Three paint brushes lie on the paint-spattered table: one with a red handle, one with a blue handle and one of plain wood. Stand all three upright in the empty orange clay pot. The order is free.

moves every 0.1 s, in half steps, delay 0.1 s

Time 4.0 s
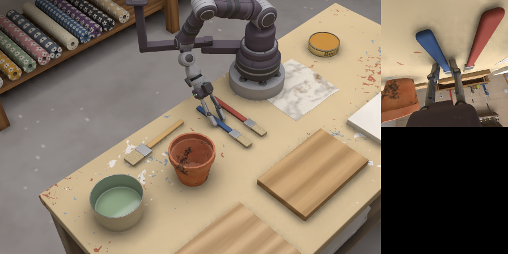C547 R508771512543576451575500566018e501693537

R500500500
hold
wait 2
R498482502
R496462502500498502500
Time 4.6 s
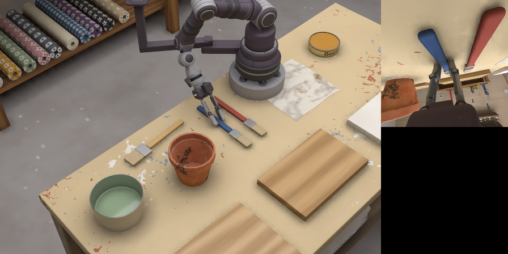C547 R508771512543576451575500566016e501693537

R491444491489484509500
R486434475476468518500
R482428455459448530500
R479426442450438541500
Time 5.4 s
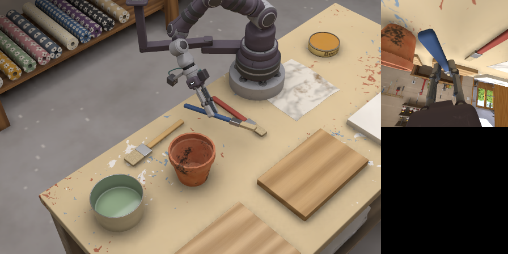C547 R503751502543572445535542583016e506684538

R477420430446438563500
R478418432446440565500
R478418434446442567500
R480416434446444571500
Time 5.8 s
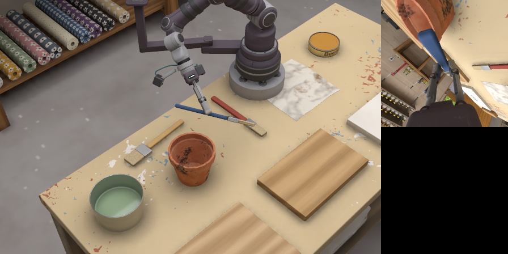C547 R500739490540568439486570570016e509682537

R480418436449446573500e508490503
R480420438451448575500e504494504
R479424442453450577500
R479430446453450581500
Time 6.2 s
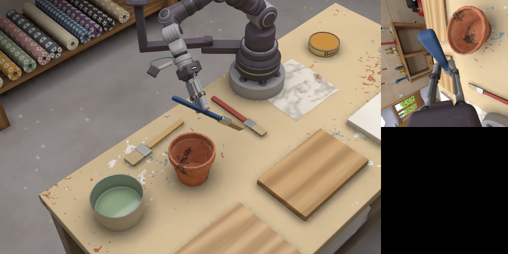C547 R496725480534564431440571537016e510680537

R479442452457448582500
R480454456464448584500
R481468464471454577500
R483478469478460568500
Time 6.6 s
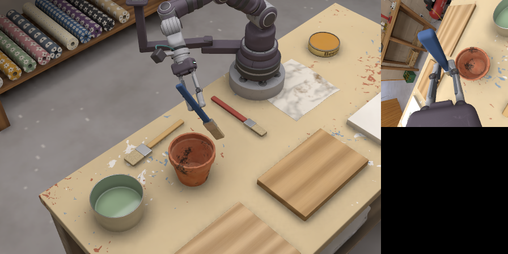C547 R493715471526560425408540500016e510681535

R488486477485468556500
R490492483490476543500
R495496490494486527500
hold
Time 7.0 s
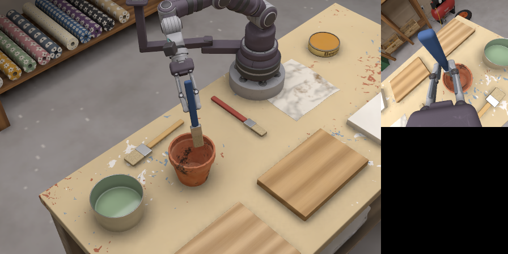C547 R491712467521561423403505478016e510683533

hold
hold
hold
R499514494502500500500
R499530490506502499500
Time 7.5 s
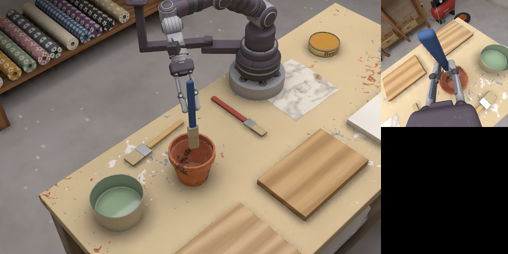C547 R490712466519561423403499475016e510683533

R502556482512502501500
R504578476518502504500
R507596469523500506500
R509604467525500506500
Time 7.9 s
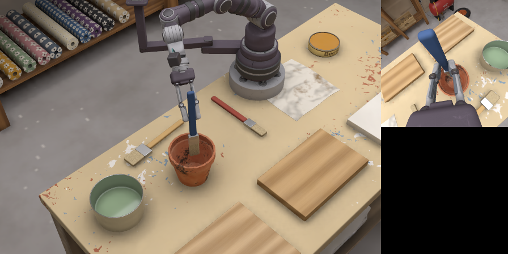C547 R491719464519565426403500476016e510685530

R509596469523500506500
R508582473518500504500
R506560479514500505500
R505540486
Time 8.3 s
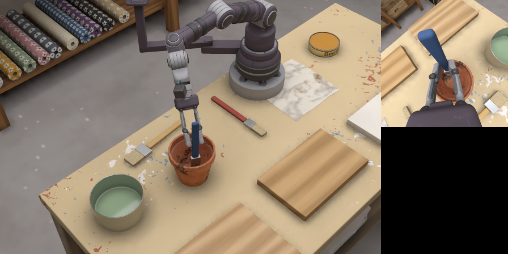C547 R492735459517574435403500476016e510692523

R501522492
R501512494502500502520
R500506496
hold
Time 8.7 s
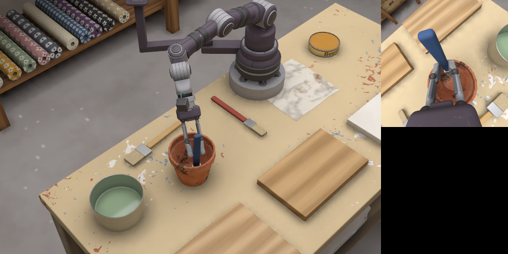C547 R493740457515577438403500476016e510696521

hold
hold
hold
hold
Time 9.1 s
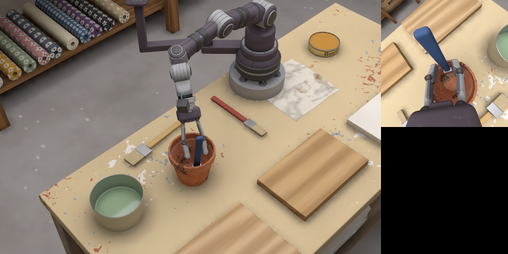C547 R492741457515577438403499476035e510696521

hold
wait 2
R497482510
R496466524502502498500
R498462546507508485500
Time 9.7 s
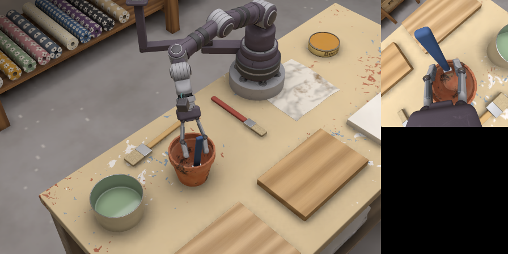C547 R492740457515577438403500476036e510696521

R506472568513518469508
R516492589523532450500
R526510604532544437500
R532524609538552430500
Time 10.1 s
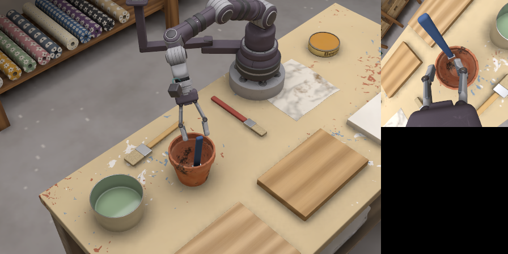C547 R493735468522579442402518488044e510689526

R534532609541558428500
R536538605544562430500
R538540601546564431500
R537542595546568433500e496490520
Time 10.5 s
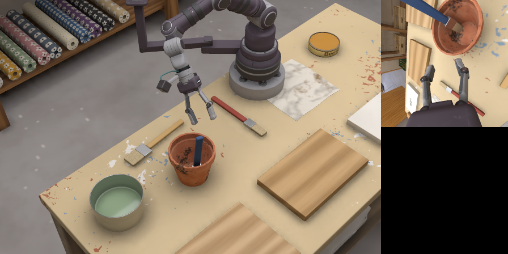C547 R498741486536579451419553525044e510683532

R535542591546570435500
R534542585548572437500
R534540583549574439500
R533540579551576441500
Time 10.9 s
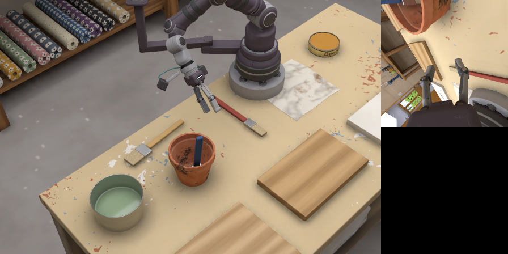C547 R504747500545577455458563565044e509682536

R533538577551578445500
R533536573551580447500e493502511
R533534571550582449500e493504507
R530534567550582451500e492508503
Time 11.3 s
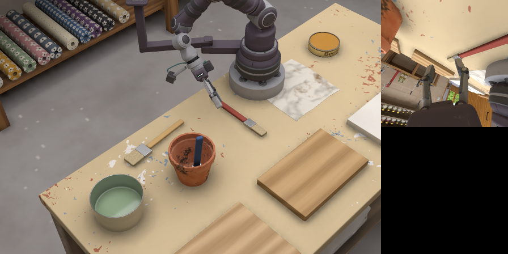C547 R509753512549574455511547588044e508681539

R530532562548582455500e492510501
R527528552545574462500
R524524544539566468500
R519518534530552475500
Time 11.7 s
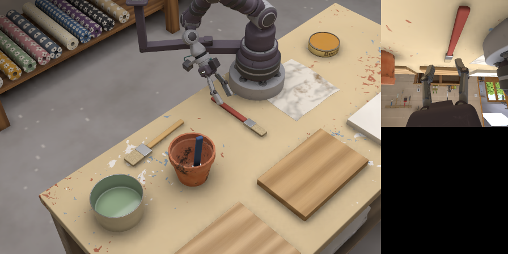C547 R514758522546575452557516580044e506683540

R514514525522540482500e496504500
R509508515513524489500e498504496
R505504506508512495500
hold
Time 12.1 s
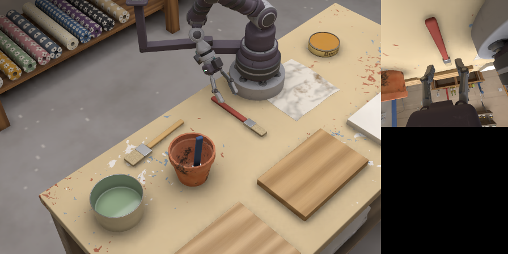C547 R516760526543576452574500567044e506683540

R500500500
hold
hold
R505518493
R511536487
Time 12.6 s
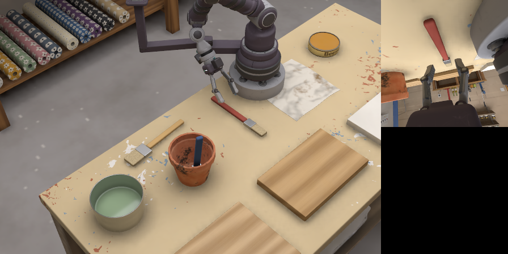C547 R516760526543577452575499566044e506683540

R514550483
R516550480498500502500
R513542485
R509530489
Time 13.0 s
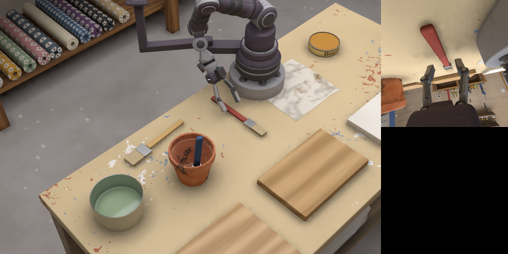C547 R518768523543576452575500566044e503689537

R505518493
hold
hold
R500500500500500500460
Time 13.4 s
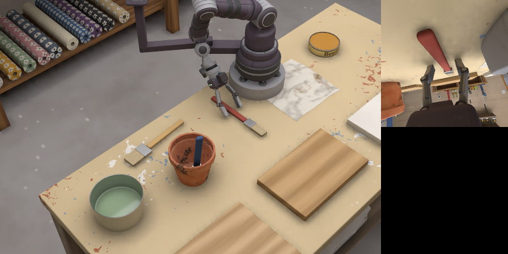C547 R519771522542577452575500566044e501693536

R500500500500500500460
R500500500500500500460
hold
R500500500500500500462
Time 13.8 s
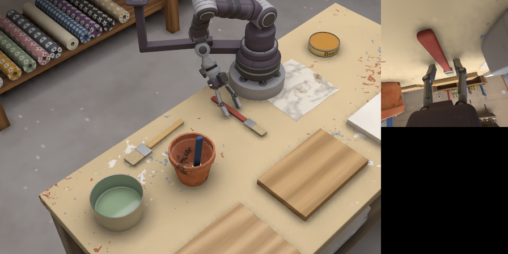C547 R519771522542577452575501566034e501693536

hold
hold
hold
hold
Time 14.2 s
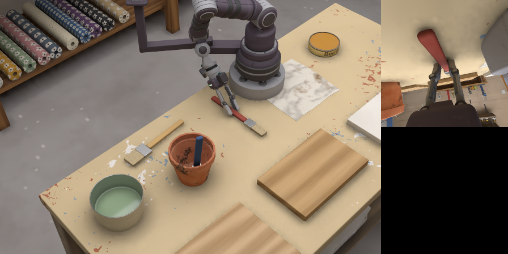C547 R519771522542577452575501566016e501693536

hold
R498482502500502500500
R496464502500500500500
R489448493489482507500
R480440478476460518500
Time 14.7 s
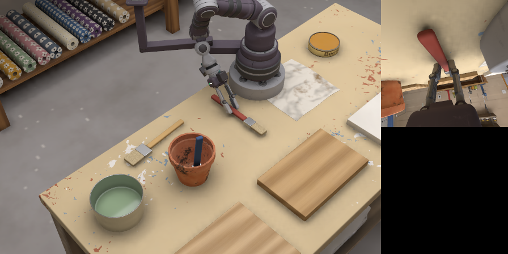C547 R519769523542577451575501566016e502691536

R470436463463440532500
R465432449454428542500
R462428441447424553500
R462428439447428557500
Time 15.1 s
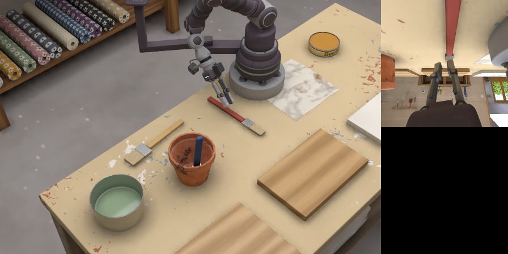C547 R515759518545575451553522582009e507683537

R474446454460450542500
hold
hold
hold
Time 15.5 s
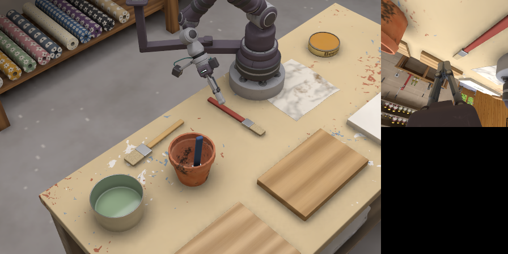C547 R510749510543573447517551584000e511679538

hold
R503506508505508493540
R504512518513516485540
R507522531524526474540
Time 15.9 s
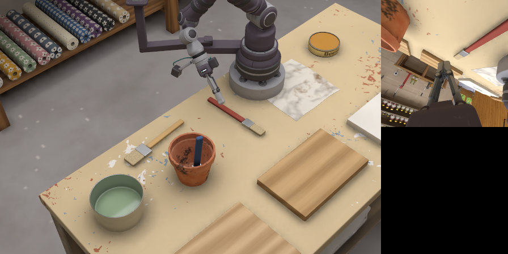C547 R510749510543573447517552584000e511679538

R508528543531536467540
R511536553538544460535
R511540557542550460500
R511540553543550464500
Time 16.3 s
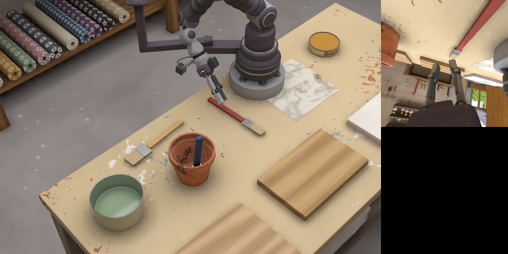C547 R511753516545574450539534585026e509681539

R510534545537548470500
R509526535530540479500
R506518526523532484500
R503512514513520491500
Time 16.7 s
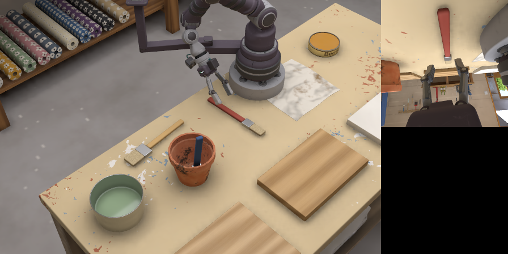C547 R513759524546576453565507576044e506683540

hold
R500502502
hold
hold
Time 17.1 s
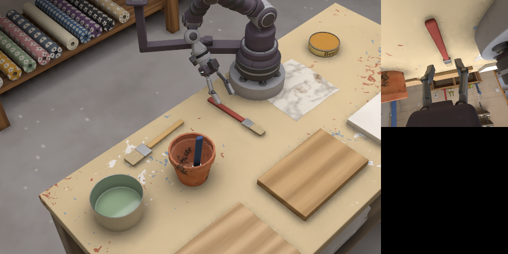C547 R514761525545576454572500570044e505684540

R507518493
R513536487
R518548482
R518550482
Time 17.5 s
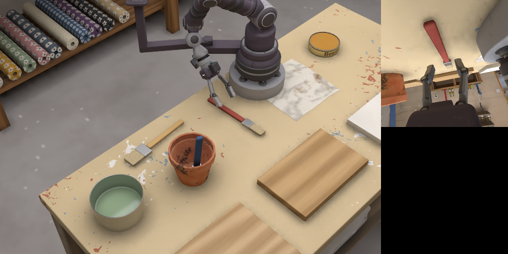C547 R515764524545576454572500570044e504686539

R515540487
R511530491
hold
R502508498
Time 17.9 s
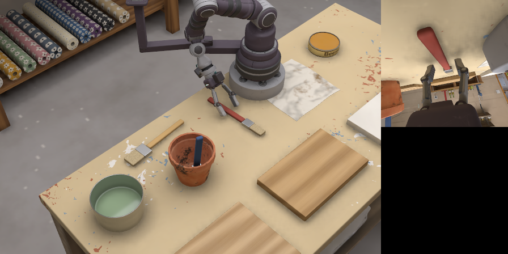C547 R517770522545576454572500570044e502691537

hold
R500500498500500500460
R500500498500500500460
R500500500500500500460
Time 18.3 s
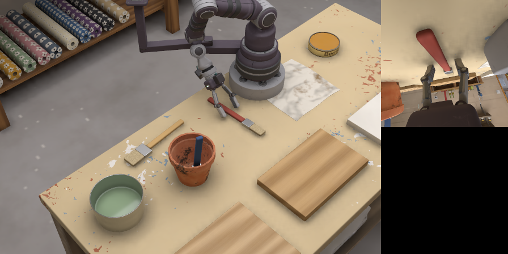C547 R517771522545576454572500570044e501692536

R500500500
R500500500500500500463
hold
hold
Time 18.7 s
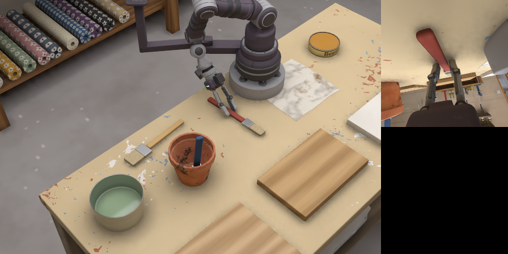C547 R517771522545576454572500570017e501692536

hold
hold
hold
R498482502
R496464502
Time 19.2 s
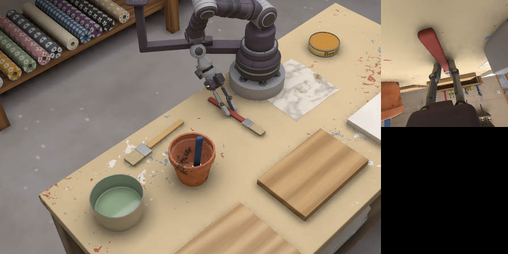C547 R517771522545576454571500570016e501692536

R489444491489484509500
R482436476474466521500
R472428458459446536500
R467426445448436549500
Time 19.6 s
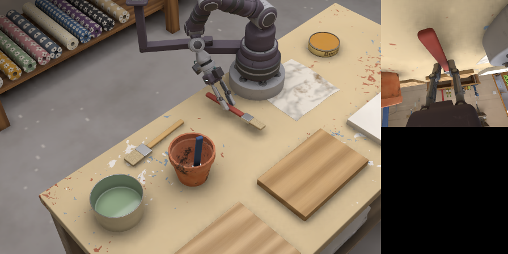C547 R516764521545576453566506574016e505686537

R464422437443432558500
R466420433442434564500
R466416433444438567500
R466414433444442571500
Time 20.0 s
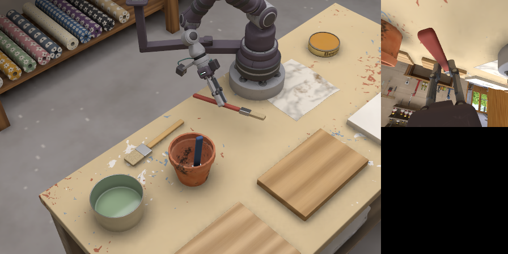C547 R510751511541574447529545585016e511679538

R466412435447444573500
R466412435447446577500
R466410435449450581500
R466410437452452585500
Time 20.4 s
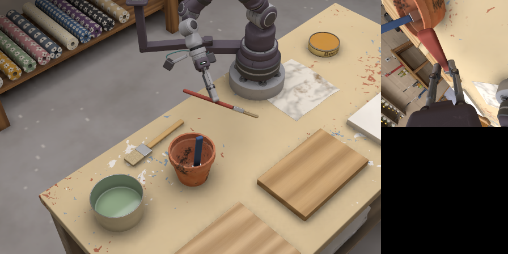C547 R505737501530571436479570568016e517673540

R464412439456456588500
R464416441458456590500
R464422441465458594500
R465432445471460595500
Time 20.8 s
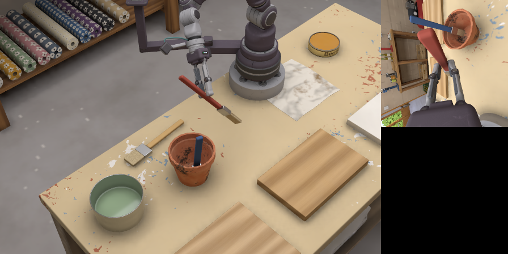C547 R499723490515564425431561538016e523670542

R469448451478466588500
R472464460485470580500
R477478470494478565500
R482488478499484550500
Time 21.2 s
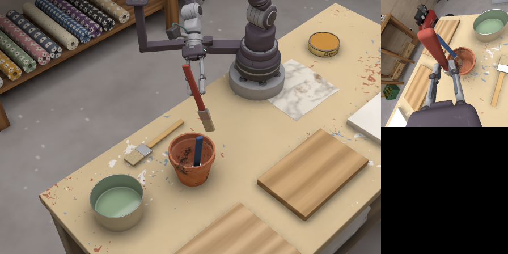C547 R494714482501557418404522514016e526669542

R489494487499490530500
hold
hold
R500500500500500502500
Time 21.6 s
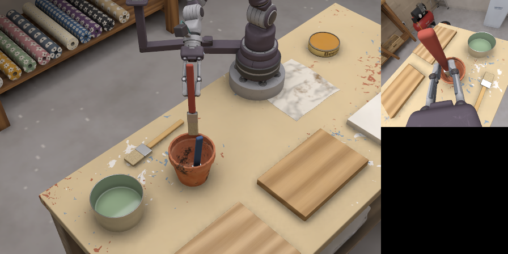C547 R491712479495556417400501506016e527668542

hold
hold
hold
R500514498
R498532498498502498500
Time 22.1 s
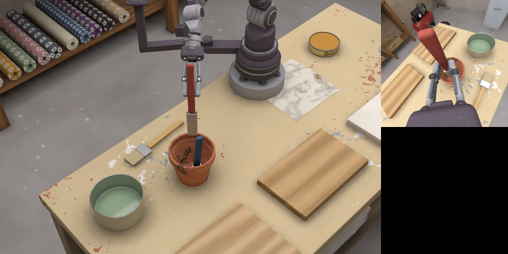C547 R491712479494556417400500506016e527668542

R500560498496502498500
R500582498494500499500
R500600502492500501500
R501606506492500501500
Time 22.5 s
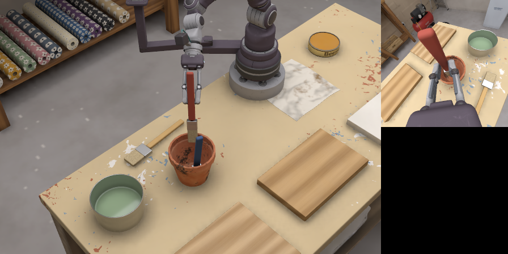C547 R491720479494554416400500507016e524670539

R501598510
R499584512496502500500e457548466
R501562510
R499542508498500500500
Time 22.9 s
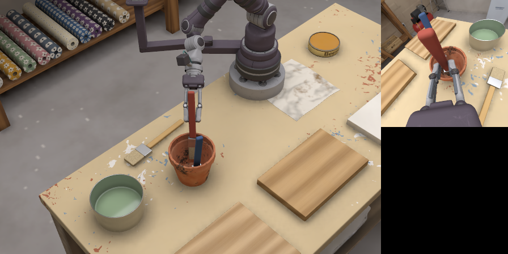C547 R491736480494550414400500507016e516677533

R501524506498500500500
R500514504500500500520
R500506502500500500500
hold
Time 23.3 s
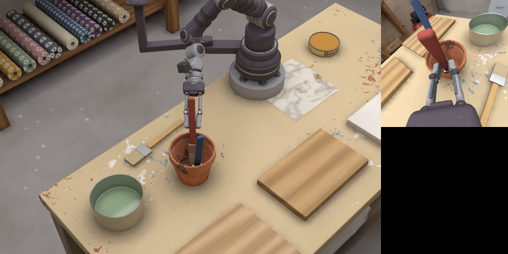C547 R491741481494549413400500507017e513681530

hold
R500500500
hold
hold
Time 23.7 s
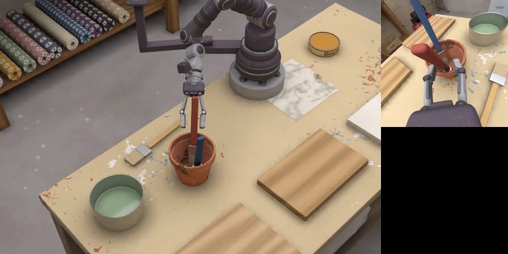C547 R491742481494549413400500507036e513682530

hold
R501488514
R501478528
R494484545508508495500
R483502554517518490508
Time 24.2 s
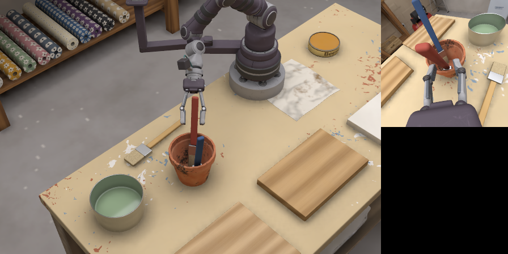C547 R491740483494549413400500507036e513680532

R463536558529536483500
R447562555534552479500
R435578552536564481500
R430582549535568485500
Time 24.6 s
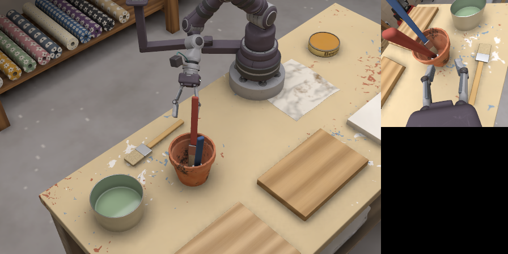C547 R485745492483563424404507528044e515678534

R436574544529566491500
R443564539524558498500
R457550530518546502500
R468538523514534505500
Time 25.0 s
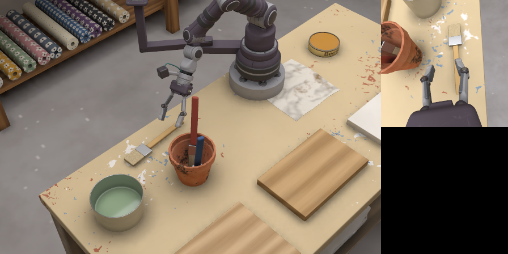C547 R475757499463575445420504560044e515681528

R481524514508522503500
hold
hold
hold
